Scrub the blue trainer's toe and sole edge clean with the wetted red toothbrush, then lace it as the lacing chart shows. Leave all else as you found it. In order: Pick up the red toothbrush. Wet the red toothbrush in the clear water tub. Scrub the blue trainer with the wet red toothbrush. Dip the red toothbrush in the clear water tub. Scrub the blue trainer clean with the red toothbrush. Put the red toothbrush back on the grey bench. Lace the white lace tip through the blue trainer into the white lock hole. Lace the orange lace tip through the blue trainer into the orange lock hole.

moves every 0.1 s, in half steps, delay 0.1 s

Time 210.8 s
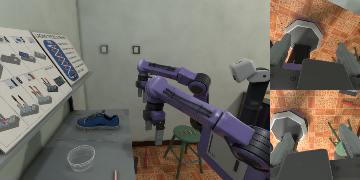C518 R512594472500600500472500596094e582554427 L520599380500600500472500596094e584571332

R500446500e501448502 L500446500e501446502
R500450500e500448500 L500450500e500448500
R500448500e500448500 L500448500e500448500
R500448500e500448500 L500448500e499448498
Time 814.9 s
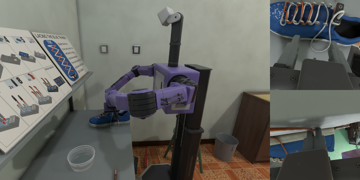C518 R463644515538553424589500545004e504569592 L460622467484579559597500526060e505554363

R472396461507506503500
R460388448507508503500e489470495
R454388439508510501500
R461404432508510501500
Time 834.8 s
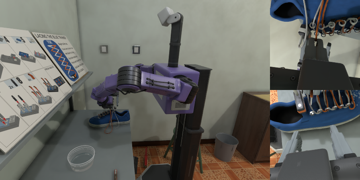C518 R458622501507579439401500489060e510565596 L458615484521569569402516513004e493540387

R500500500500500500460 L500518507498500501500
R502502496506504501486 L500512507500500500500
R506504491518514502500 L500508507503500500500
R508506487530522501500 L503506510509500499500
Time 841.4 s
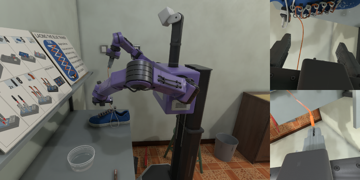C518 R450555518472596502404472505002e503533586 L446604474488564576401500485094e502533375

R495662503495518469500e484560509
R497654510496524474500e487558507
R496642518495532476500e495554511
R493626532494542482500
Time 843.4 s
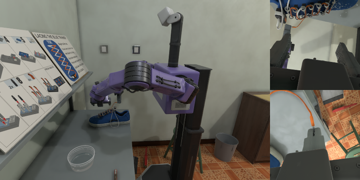C518 R468632537500600501530499595002e519559601 L444605473489564576401500486094e501533375

R517542451495580496500e470512485
R500542438494580495500
R489540429494578495500
R485538427492572496500
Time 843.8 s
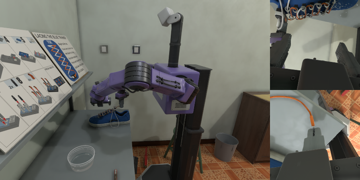C518 R472639530502600498570500571002e514560599 L444605473489564576401500486094e501533375

R490532428493562497500
R501524433496548498500
R508518440497534500500
R507510458498520501500
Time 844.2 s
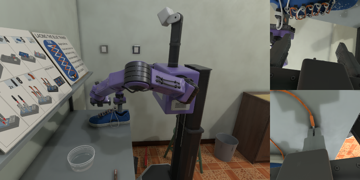C518 R471645518503600494592499540002e503561592 L444605473489564576401500486094e501533375

hold
hold
R502500499
hold
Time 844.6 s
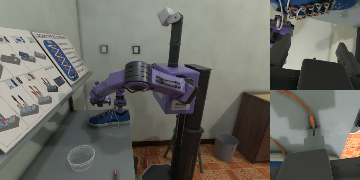C518 R472646513502600494595500531002e499561589 L444605473489564576401500486094e501533375

hold
R500500500500500500512
hold
hold
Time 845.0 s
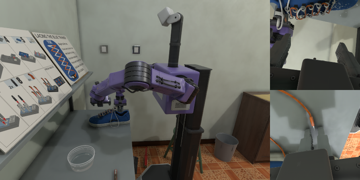C518 R472646513502600493595500531014e499561589 L444605473489564576401500486094e501533375

hold
R500488503499500498526
R497466507496500498500e519494516
R496454515483500493500e544494535
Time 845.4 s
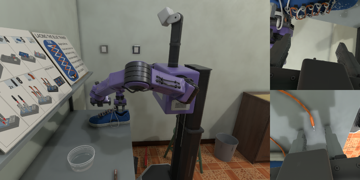C518 R472646513502600493595500531040e500561589 L444605473489564576401500486094e501533375

R493460525463500487500e573504551
R491472536446500482500
R488480541436500479500
R486482542430500479500
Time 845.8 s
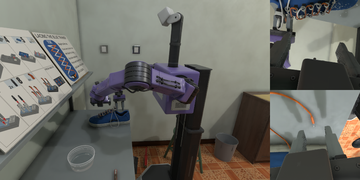C518 R471639517510595472595499532040e510561596 L444605473489564576401500486094e501533375

R483480542429500477500
R484478543429500477500
R484476543429500477500
R487478537441500483500
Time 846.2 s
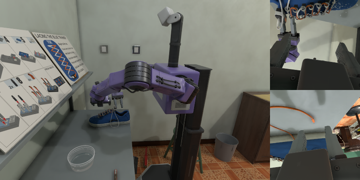C518 R468636524522574437595499532040e520563601 L444605473489564576401500486094e501533375

R492486523461500491500
hold
hold
hold
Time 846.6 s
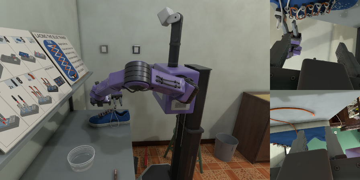C518 R466634528526557422595500532040e521564602 L444605473489564576401500486094e501533375

hold
R506518481492496496474
R510534463485494493500
R515546452480492492500
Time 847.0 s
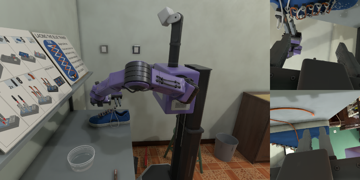C518 R467635527527555421595500533014e520564601 L444605473489564576401499486094e501533375

R512542455481492494500
R509534469487494495500
R506524481
R503520490
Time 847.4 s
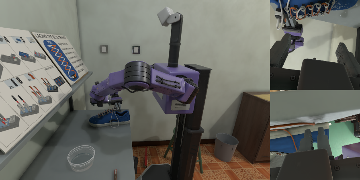C518 R469642520533546417593500537014e513568597 L444605473489564576401500486094e501533375

R503516493
R502510496
hold
hold
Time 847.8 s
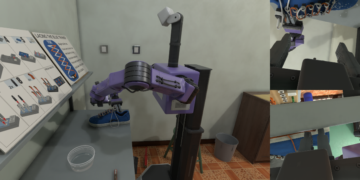C518 R469644519533545417593500537014e511569596 L444605473489564576401500486094e501533375

R500502500500500500486
hold
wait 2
R500502500503500500500
R499502498511500505500
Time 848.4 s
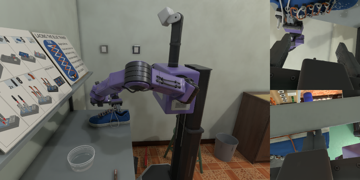C518 R469644519533545417593500537004e511569596 L444605473489564576401500486094e501533375

R499502498517502507500
R499502498515502507500e513494508
hold
hold
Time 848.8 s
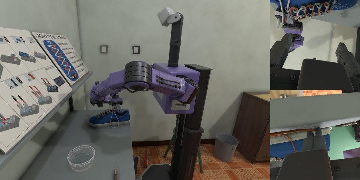C518 R469644519531552420593500537004e512568597 L444605473489564576401500486094e501533375

hold
hold
R500476500503498500500
R500450497505496504500
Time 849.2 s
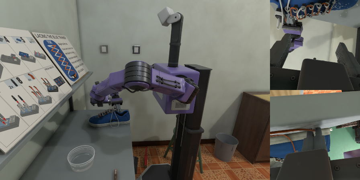C518 R469644519531553421593500536004e513568597 L444605473489564576401500486094e501533375

R499430488512488516500
R499428481521478529500
R496430474532470541500
R492432471537466548500
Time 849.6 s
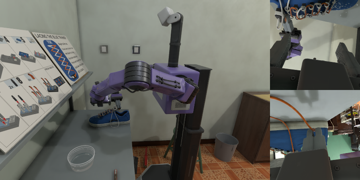C518 R469633517531562428590507544004e515564599 L444605473489564576401500486094e501533375

R489432471539464551500
R489432471539464551500
R491432470539464551500e470476485
R489434468539464551500
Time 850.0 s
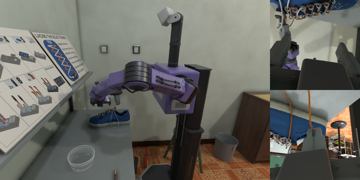C518 R468622512522584451574519565004e513559598 L444605473489564576401500486094e501533375

R492440464539464551500
R491446460540464552500
R495454455540462552500
R495462449539462551500
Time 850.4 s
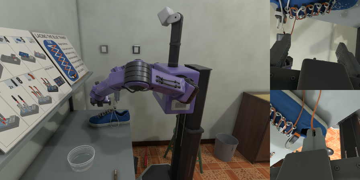C518 R466612506502597475552521583004e506554594 L444605473489564576401500486094e501533375

R499466444539462551500
R501472443539464551500
R501478443535466549500e436454418
R503488446531470544500e442462416
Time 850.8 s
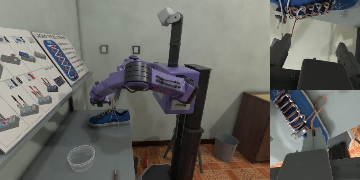C518 R466606497476597495527511596004e495545583 L444605473489564576401500486094e501533375

R503510453526476536500
R506528464519482526500
R504528478510488515500
hold
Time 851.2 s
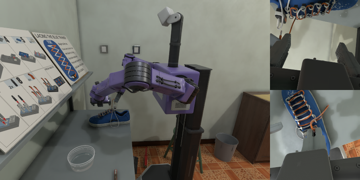C518 R466608489457590504512501599004e486540570 L444605473489564576401500486094e501533375

hold
R503502500
hold
hold
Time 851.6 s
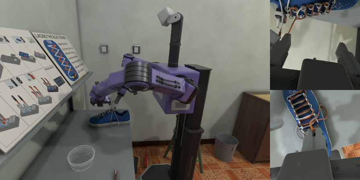C518 R467609488455589504510500600004e484540567 L444605473489564576401500486094e501533375

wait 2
R500506500
R500510500
R500514500
R500512500
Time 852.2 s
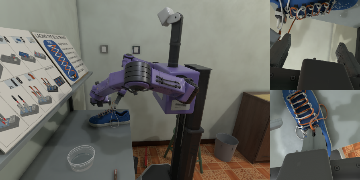C518 R467610488456589504510500600004e484541567 L444605473489564576401500486094e501533375

R500508500
R500506500
hold
hold
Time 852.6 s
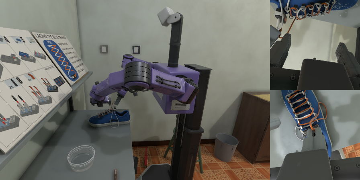C518 R467612488456589504510500600004e484542567 L444605473489564576401500486094e501533375

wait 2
R500502500
R500504500
R500506500
R500508500
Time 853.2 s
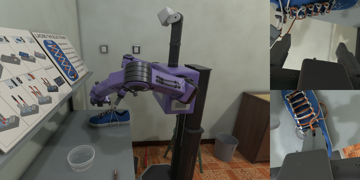C518 R467613488456589504510500600004e484542567 L444605473489564576401500486094e501533375

R500508500
hold
hold
hold
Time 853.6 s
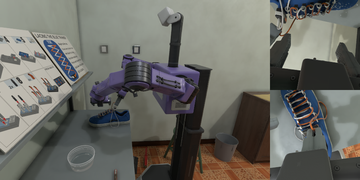C518 R467613488455589504510500600004e484542566 L444605473489564576401500486094e501533375

R500504500
R500506500
hold
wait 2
R501502502
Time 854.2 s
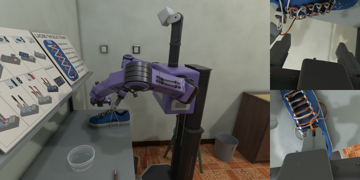C518 R467614488455589504510500600004e483542566 L444605473489564576401500486094e501533375

R501504502
R501506502501502502500
R500508500
R500508500
R500510500500500500500
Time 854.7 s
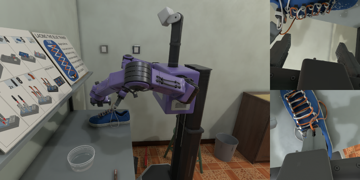C518 R467614488454589505510500599004e483542566 L444605473489564576401500486094e501533375

R498510501
R498512501
R498512501500500500500
R498514501 L498502501499500498500
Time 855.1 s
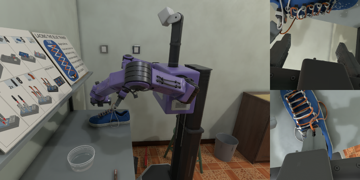C518 R467615488453588505510500599004e483542566 L444605473489564576401499486094e501533375

R498514501500500500500
R498514501500500500500
R498516501500500500500 L497500500
R497514502
